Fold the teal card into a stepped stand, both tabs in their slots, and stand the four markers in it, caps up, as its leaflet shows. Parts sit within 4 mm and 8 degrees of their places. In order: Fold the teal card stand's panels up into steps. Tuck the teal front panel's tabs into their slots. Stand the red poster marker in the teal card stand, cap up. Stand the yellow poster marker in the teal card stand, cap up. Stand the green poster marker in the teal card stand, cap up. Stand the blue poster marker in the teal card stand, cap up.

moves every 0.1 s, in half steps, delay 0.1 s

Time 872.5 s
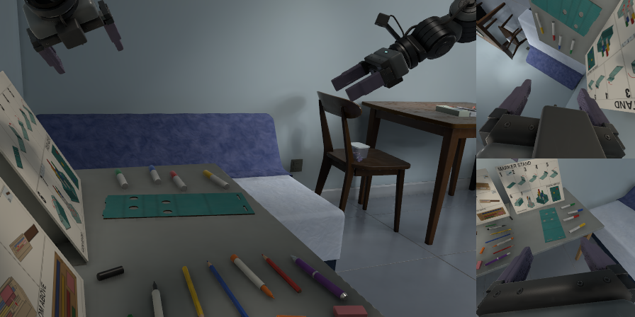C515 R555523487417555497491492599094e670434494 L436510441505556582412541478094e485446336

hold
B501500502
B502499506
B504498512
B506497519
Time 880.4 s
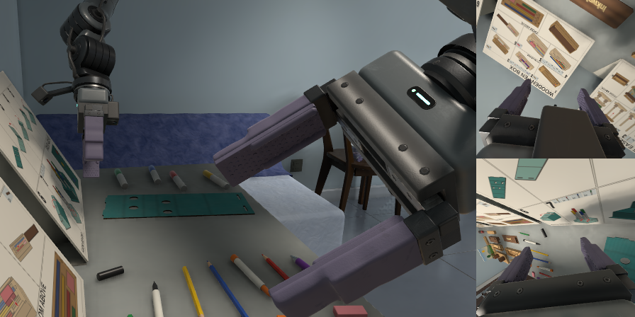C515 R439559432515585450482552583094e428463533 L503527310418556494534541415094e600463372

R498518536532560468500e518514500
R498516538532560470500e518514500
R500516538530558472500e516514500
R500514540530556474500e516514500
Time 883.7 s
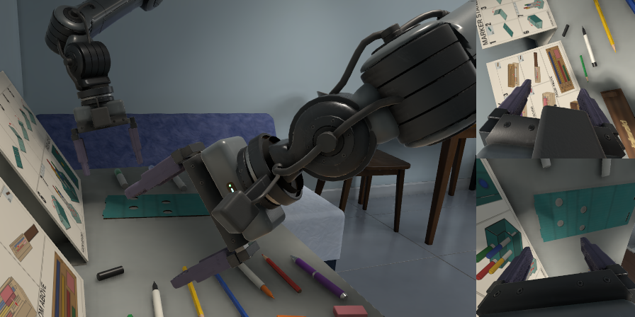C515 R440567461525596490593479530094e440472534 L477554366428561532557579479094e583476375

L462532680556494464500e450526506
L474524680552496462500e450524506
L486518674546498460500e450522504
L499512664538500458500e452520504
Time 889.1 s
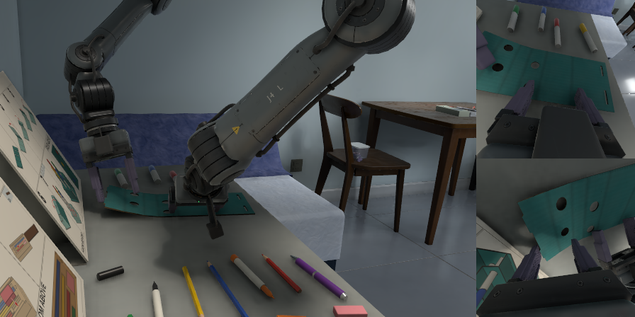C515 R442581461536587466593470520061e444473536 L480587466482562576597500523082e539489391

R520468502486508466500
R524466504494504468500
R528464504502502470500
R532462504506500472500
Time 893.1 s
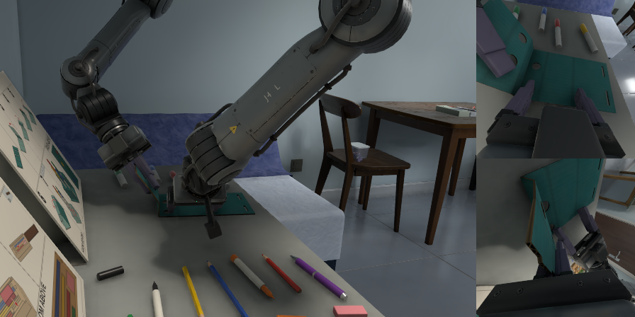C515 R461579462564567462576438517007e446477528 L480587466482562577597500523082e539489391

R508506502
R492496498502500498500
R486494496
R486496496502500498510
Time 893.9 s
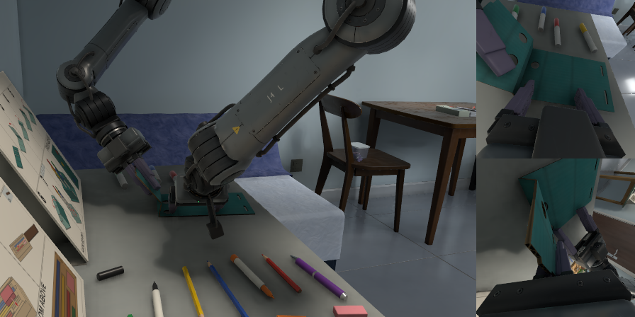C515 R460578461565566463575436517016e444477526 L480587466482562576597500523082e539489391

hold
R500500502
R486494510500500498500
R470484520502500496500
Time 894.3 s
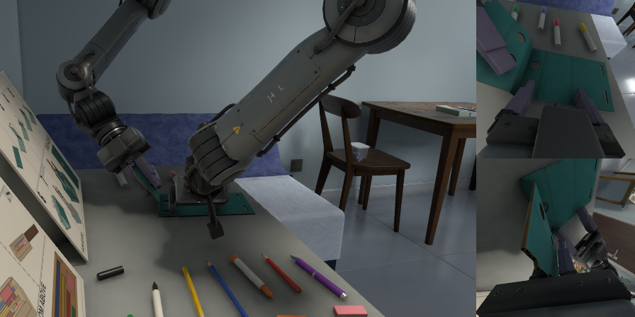C515 R459578462566566463574435517016e443476526 L481587466482562576597500523082e539489391

R458478526502500494500
R454476524500500494500
R460478522500500496500e468480500
R468482520500500496500e468478504
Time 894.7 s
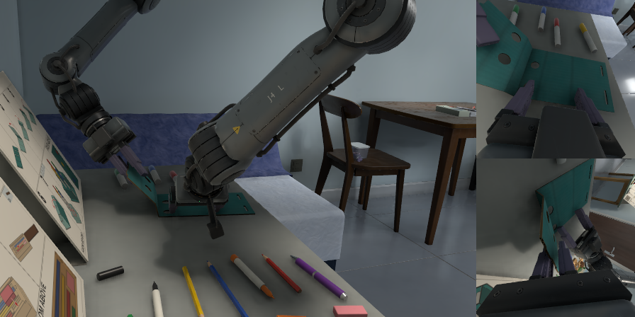C515 R449573468568564464572433516016e437473526 L480587466482562576597500523082e539489391

R482488512e480486500
hold
hold
R502502500502500500484
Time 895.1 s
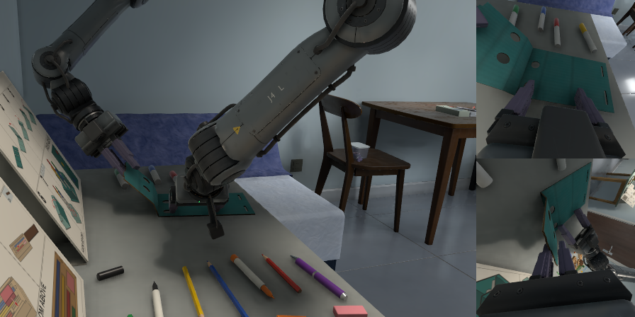C515 R447571469569563464571432516016e434471526 L480587466482562576597500523082e539489391

hold
hold
hold
hold
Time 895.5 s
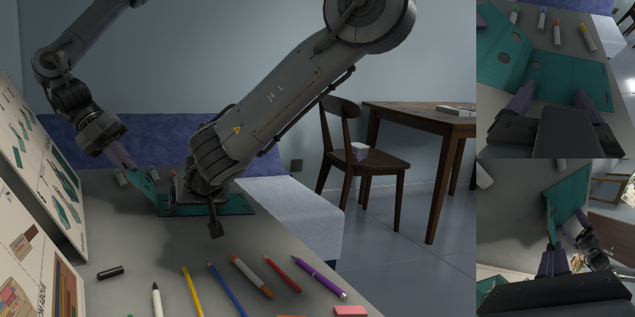C515 R447571469569563464571432515003e434471526 L480587466482562576597500523082e539489391

hold
hold
R502500500498500500500
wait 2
R500514500494500518500
R500526500490500538500
R510532502488500544500
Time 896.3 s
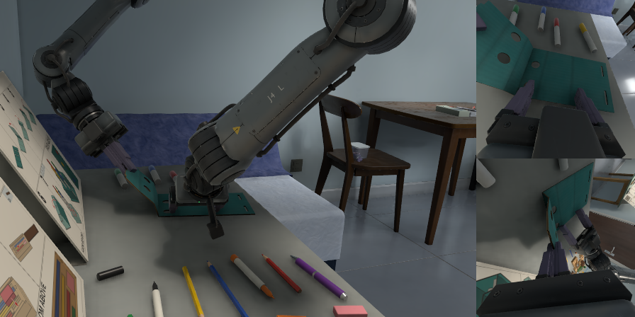C515 R445572469562569463577439517003e437470534 L480587466482562577597500523082e539489391

R522534504488500546500
R530530506488500546500
R534524506488500544500
R536522506488500542500
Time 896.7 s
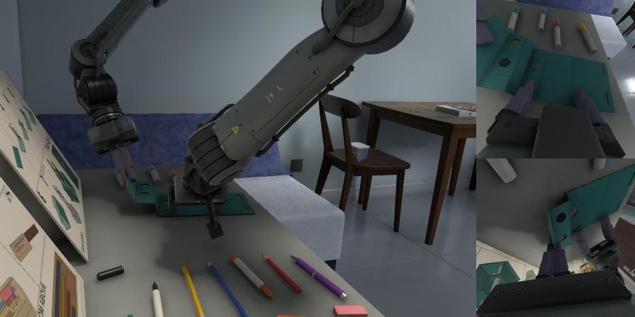C515 R447577469535583457594471520003e447468550 L480587466482562577597500523082e539489391

R540522508488498542500
R544526508488498542500
R546526508490498538500
R536518508494498522500
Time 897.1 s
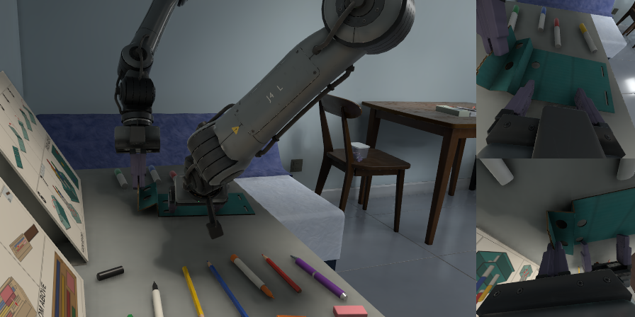C515 R452582470505587450598506521003e459468558 L480587466482562577597500523082e539489391

R520506504498498502500
R496494498504498478500
R480486494508498460500
R472482492510498452500
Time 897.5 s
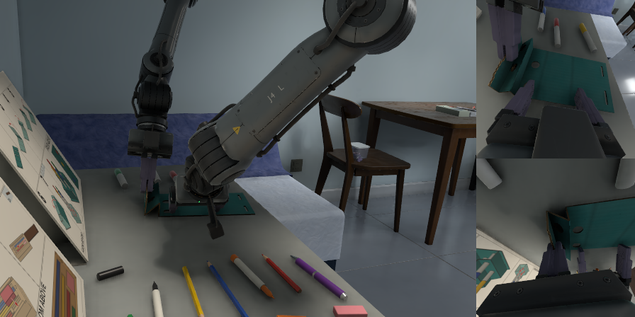C515 R452582470509587451598502521002e455467556 L480587466482562576597500523082e539489391

R472484492510498450500 L510520492
R474486494510498450500 L512508492
R478486494510498454500 L514496494
R486490496506498472500 L534494506
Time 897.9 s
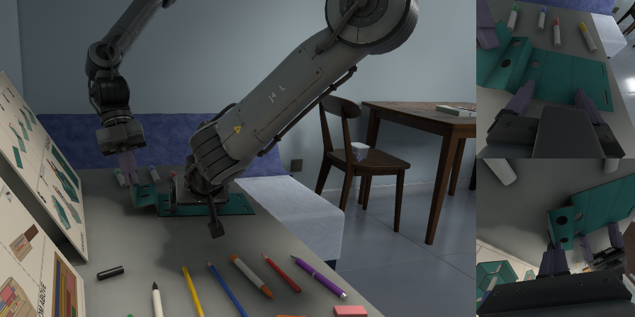C515 R446578469540581457592465520002e443470543 L481587465482563575597500523082e542489389

L552494518498502500500
L542504514
L514510506
L496516498
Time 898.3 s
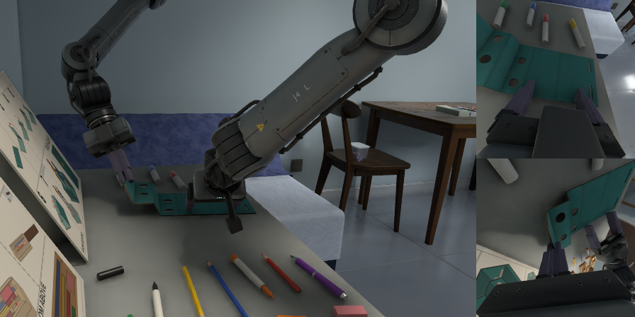C515 R445577469547578459588457520002e442470540 L490587467483565574598500522082e548489390

L498520498
hold
hold
hold
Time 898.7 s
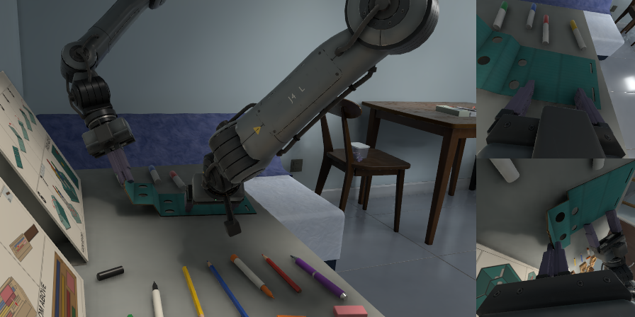C515 R445577469547578459588457520002e442470540 L488587468483563576598500522082e546489390

hold
R516480504496500514500
R530460506492500528500
R540452510492500532500 L508520496
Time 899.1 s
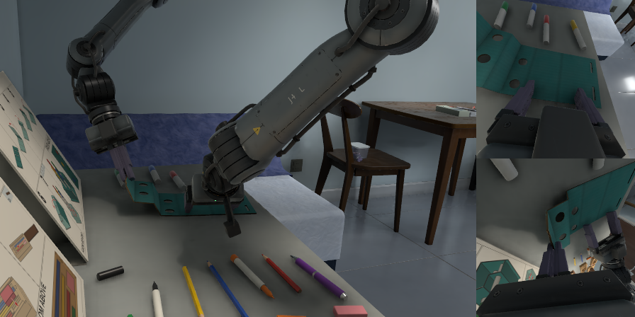C515 R447573469538582457592468521002e445467550 L488587468483563576598500522082e546489390

R542456510492500532500
R542460508490500536500
R544464508490500538500
R546468508490500540500
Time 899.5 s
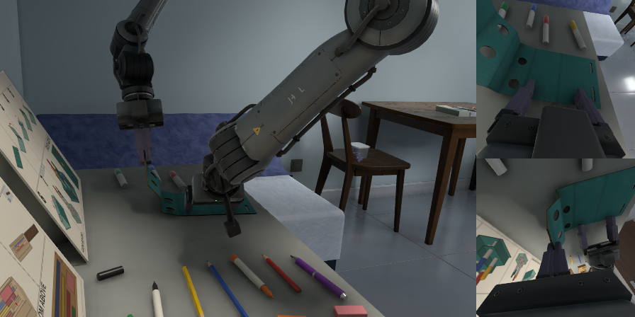C515 R456564471514587452597496522002e454459565 L488587468483562576598500522082e546489390

R548472508488500542500
R552478508488500542500
R554482508488500542500
R556488510488500542500
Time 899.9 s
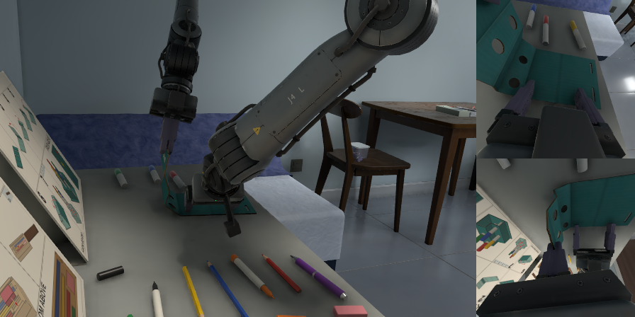C515 R466560474487583446594528521002e466456572 L488587468483563576598500522082e546489390

R556494510488500540500e574520499
R558502511488500540500e578528489
R558506511488500542500e584532481
R558512511490500542500
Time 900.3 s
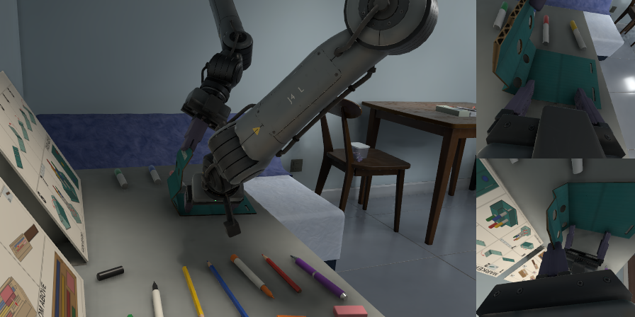C515 R477560476462571440580558518002e483461570 L488587468483563576598500522082e546489390

R554514508490500538500
R536510504494500522500
R514502498498500504500
R478492492504500482500
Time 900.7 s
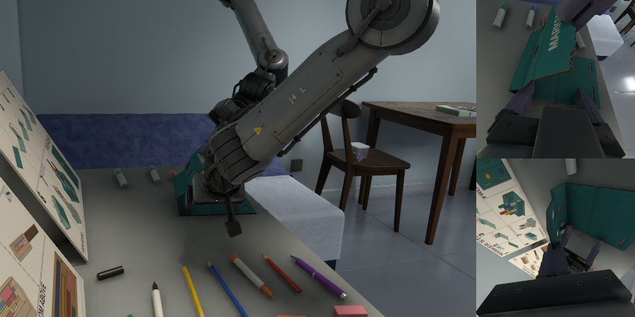C515 R484562478450561438568572515002e493465566 L489587468483563576598500522082e546489390

R448486484506500464500
R432490479508500458500
R432496479508500456500 L506518494494500500460
R434508479508500456500 L508508492494500500460
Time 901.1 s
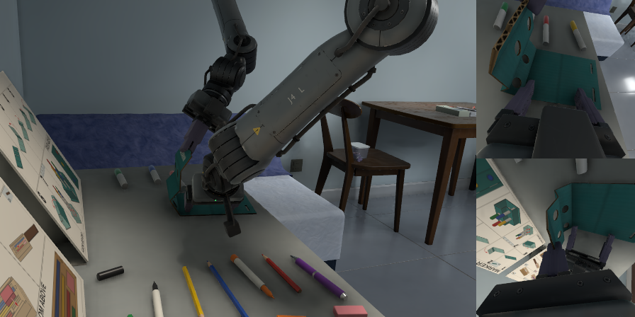C515 R470560475470576443586548519002e476459571 L488587468483563576598500522082e546489390

R438514481508498458500 L514496494494500500460
R462510488506500474500 L546490506
R486504498 L584492523500500500469
R504504504500500498500 L606500531
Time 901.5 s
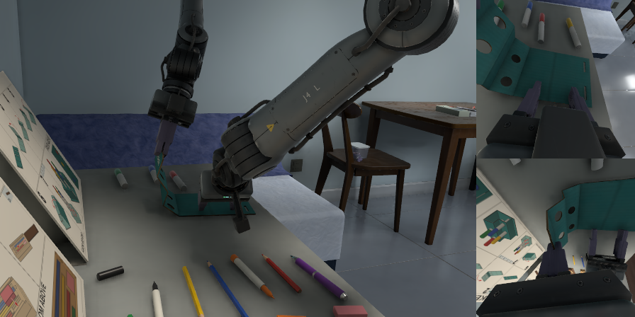C515 R461562472486583446593529520002e464457571 L498585469483564575598501522042e556488389

L596504527
L552508514
L516512504
L498516500
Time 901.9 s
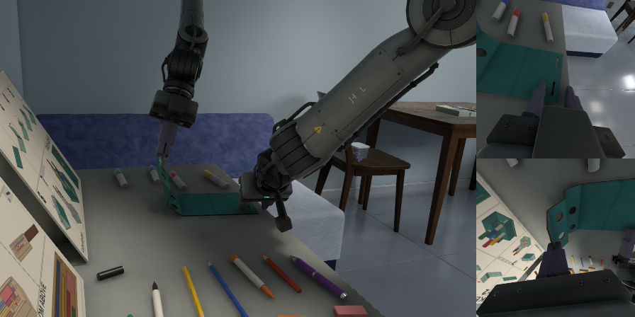C515 R461562473486583446594529520002e464457571 L511587473483564575598501522040e564487390

L500520498
hold
L506520492
hold
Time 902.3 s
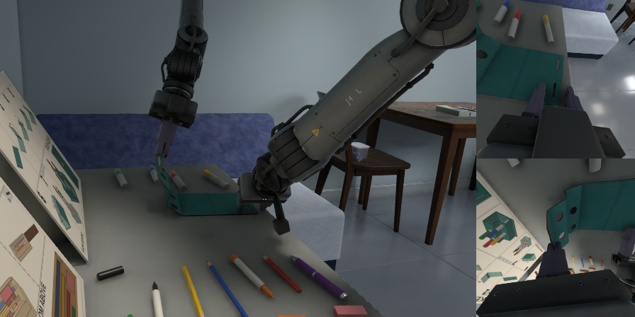C515 R461562472486583446593529520002e464457571 L511587474481562576598503522040e563487390

hold
R518476502500500496500
R534454506500500494500
R540448508500502496500
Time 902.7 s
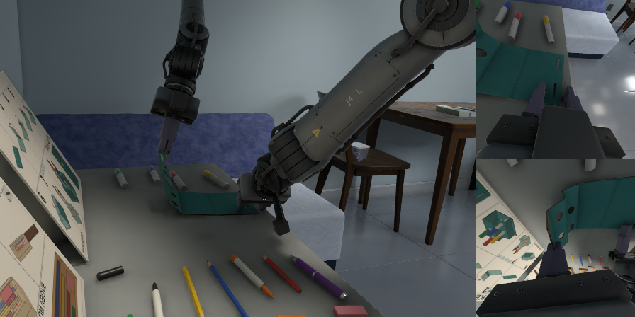C515 R465557473488583446594527521002e464454573 L510587474481562576598503522040e563487390

R542454508
R546462508496500510500
R550468508494500520500
R556474508494500522500
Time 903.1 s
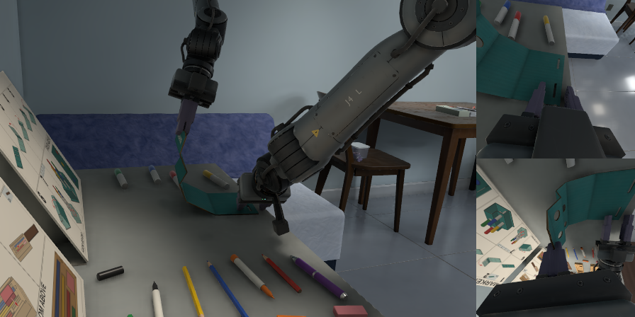C515 R475548475482582445592533520002e469451576 L510587474481562576598503522040e563487390

R556478510492502524500
R556482510492502524500
R558486511494502524500
R558492511494500524500
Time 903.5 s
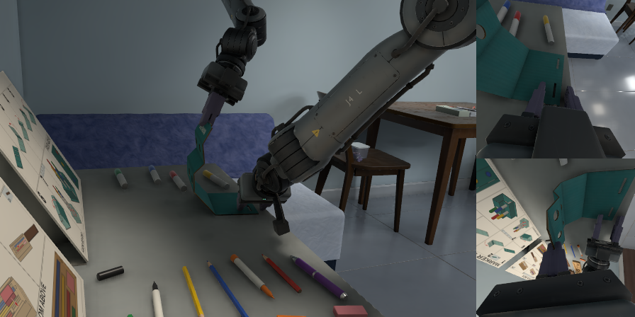C515 R487545478468575442585550518002e483453577 L510587474481562576598503522040e563487390

R560498511494500522500
R562504511494500522500
R562508511494500522500
R560512511494502522500e562520473
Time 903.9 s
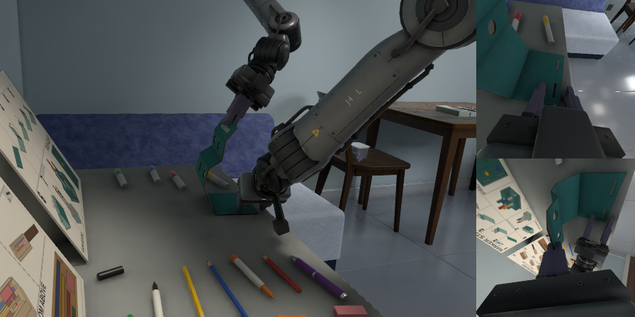C515 R499545481456566439575564516002e497456574 L510587474481562576598503522040e563487390

R558516509494502524500
R556522508494500524500
R556526508494500526500
R552530506494500528500
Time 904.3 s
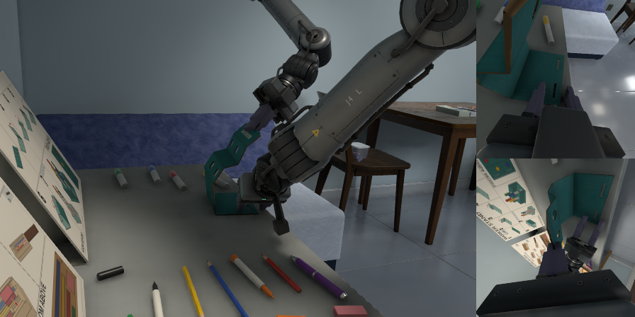C515 R510550483444554437561578513002e512460565 L510587474481562576598503522040e563487390

R550534506494500526500
R546536504494500526500e591518411
R542536504494500524500e595512393
R532524502496500514500e563508421
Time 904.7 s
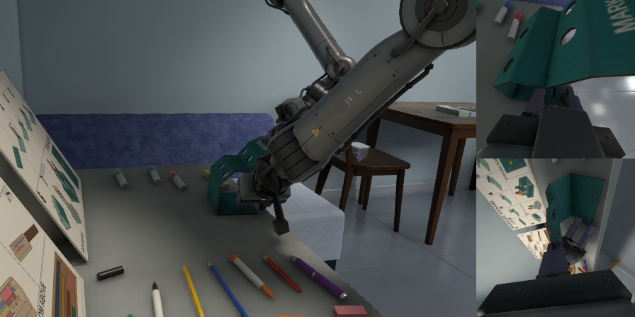C515 R519557485435537434543590509002e530465545 L510587474481562576598503522040e562487390

R514508498
R482488492
R456474486500500500500
R440470483
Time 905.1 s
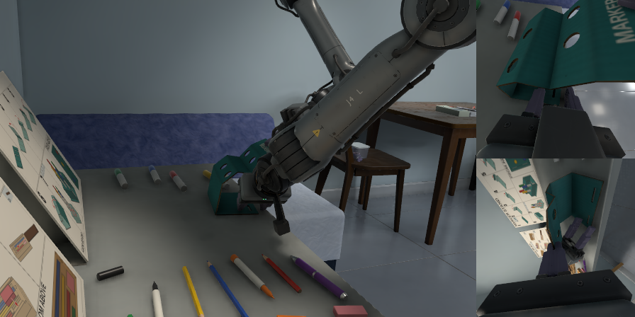C515 R516555484433536435541591509002e529464548 L511587474481562576598503522040e563487390

R436474481
R434484481498498502500
R436492481498498502538
R460496486
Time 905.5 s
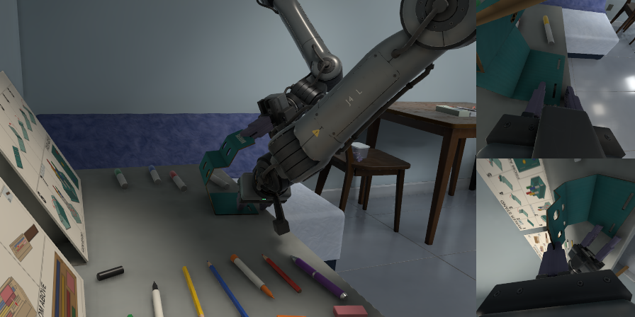C515 R502551481433536435540591508002e518465557 L510587474481562576598503522040e563487390

R486498492
R502500496
hold
hold
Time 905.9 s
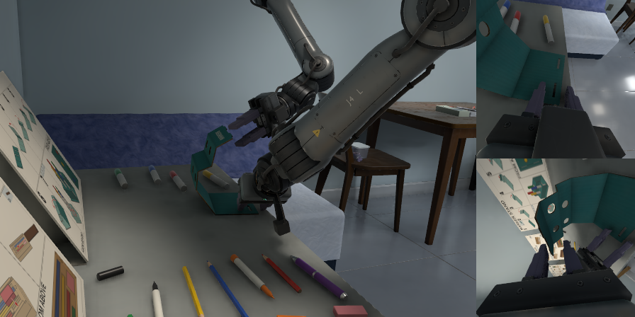C515 R500551480433535434540591508040e516465558 L511587474481562576598503522040e563487390

R502500502500500500532
R512494512
R522486524502500496500
R512482522508502474500
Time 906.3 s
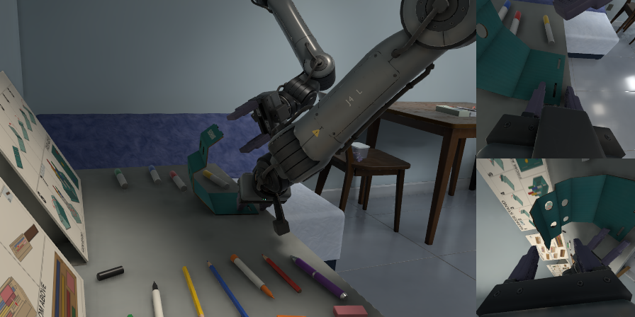C515 R502549483434537435541591509072e517463560 L511587474481562576598503522040e563487390

R490482508514502448500
R468482490517502432500
R458484478519502424500
R456484470519500422500e372470541
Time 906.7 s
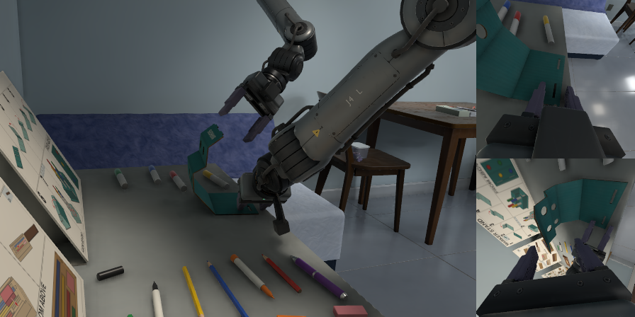C515 R497546482458570442578560516072e498453575 L510587474481562576598503522040e563487390

R454482468519500424500
R452484472517500438500
R454486476512500454500
R454490476510500462500
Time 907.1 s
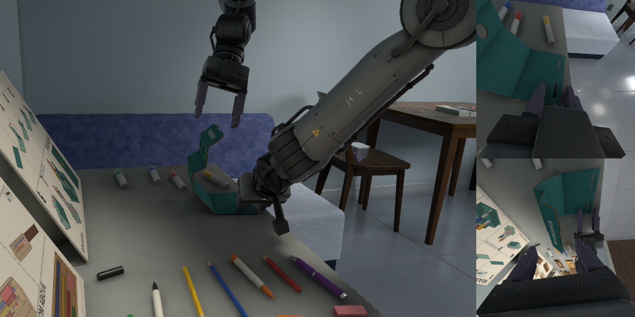C515 R487542476496587451596516521072e472449578 L510587474481562576597503522040e563487390

R440492473508500470500
R416496471506500480500
R418498471
R440500477502502496500
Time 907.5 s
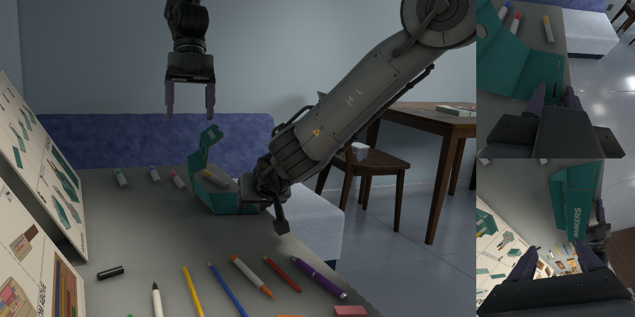C515 R471540471509589455598501521072e457449574 L510587474481562576597503522040e563487390

R468502486
hold
R496500498
hold
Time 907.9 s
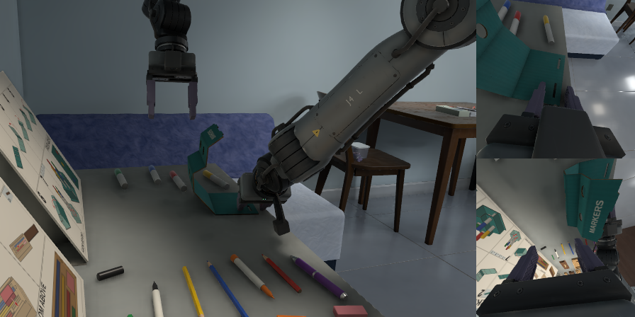C515 R467540469509589456598500521072e455450572 L511587474481562576598503522040e563487390

hold
L506508494
L506500492
L506498494
R500500500 L506498496498502496500
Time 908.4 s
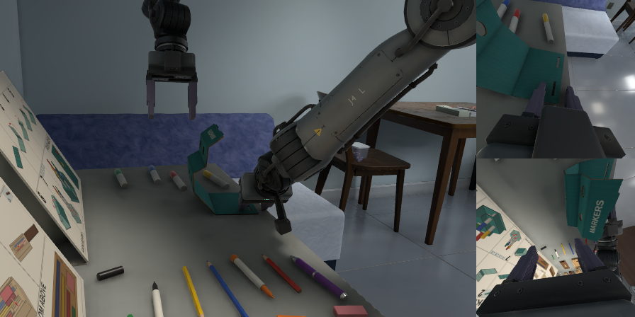C515 R467540469509589456598500521072e455450572 L512587473482564575598501522040e564487389

L510500494
R502504498 L512502490500504500500
R510524488 L510500492
R518546478 L506502494
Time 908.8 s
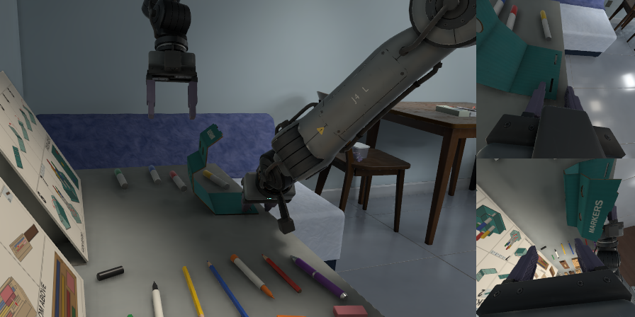C515 R468541468509589456598500521072e456452571 L514587471484564575598501520040e565486388

R522566476500502500500 L504508498
R526578482 L502514498
R530572494 L500516498
R534558504
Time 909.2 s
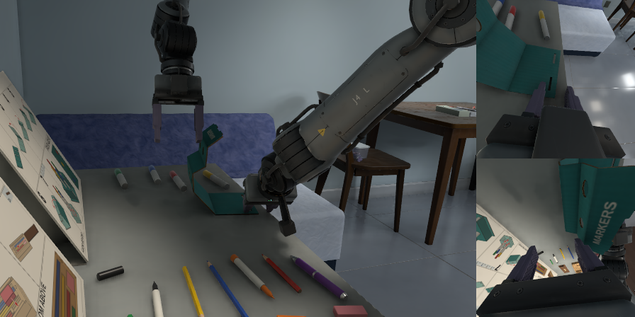C515 R473556464509589456598500520072e464462566 L514587471484563576598502520040e564486388

R540542510
R546530510500500500497
R550526510
R548526510500500500496
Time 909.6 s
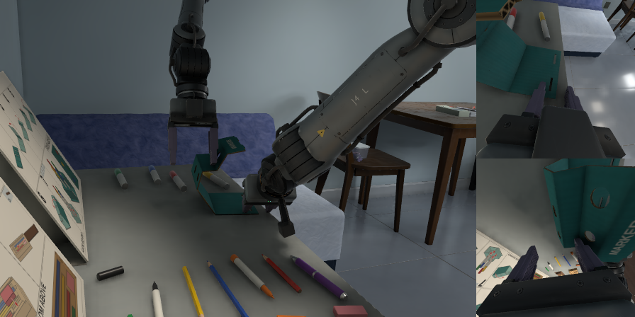C515 R482565466509589456598500520072e470465565 L513587471483563576598502520040e564486388

R544526510
R536528508 L504512496
R530530506 L504504494
R522528504 L504496494
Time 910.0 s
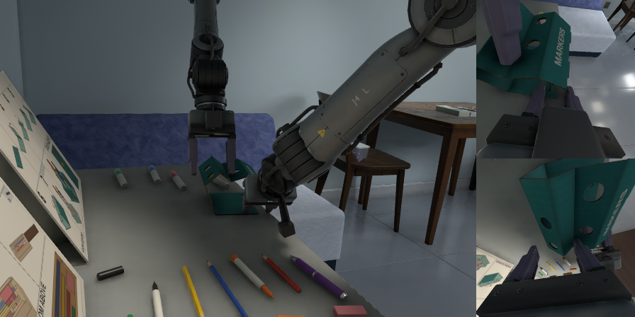C515 R491571468509589456598499520068e475468563 L514587471483563576598502520040e565486387

R512516502 L498486494498500496500
L490480492
L486484490
L486488492
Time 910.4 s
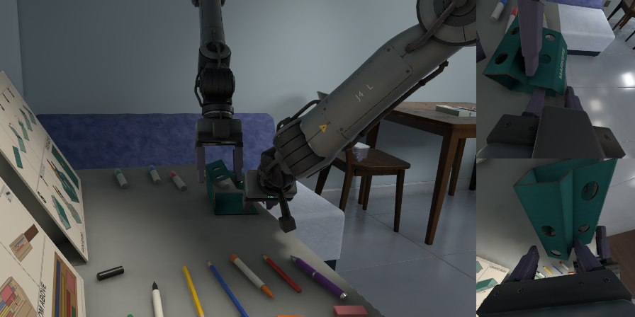C515 R493573468510589456598499520068e476468563 L513584469485564575598501520040e566486385

R500502500 L490494496
hold
hold
L500500500500500500460
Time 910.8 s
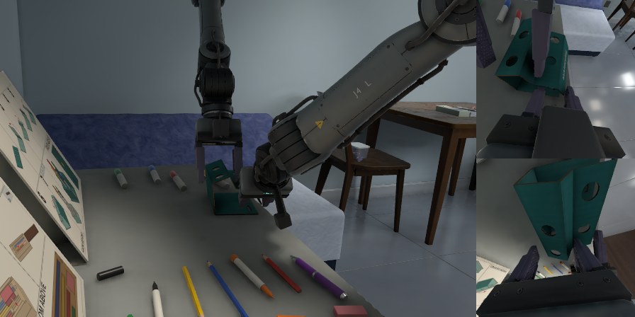C515 R493573468509589456598499520068e476468563 L511583469485564575598500520040e566486385

hold
hold
hold
hold
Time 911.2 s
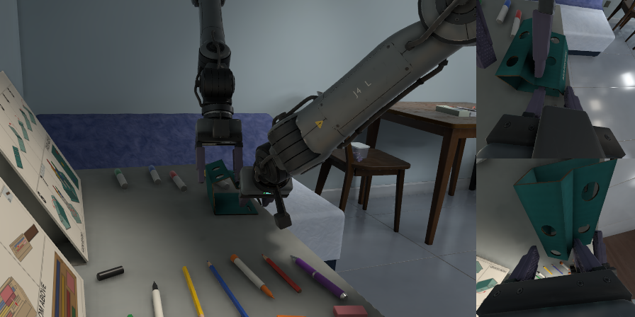C515 R493573468509589456598499520068e476468563 L511583469485564575598500520024e566486385

hold
hold
hold
hold
R500508500
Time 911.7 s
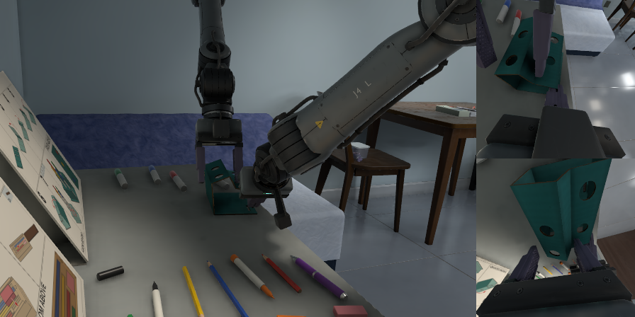C515 R493573468510589456598499520068e476468563 L511583468485564575598500520002e566486385

R500514500 L500500502
R500520500 L498500502
R500522500500502502475
R500518500 L494498502
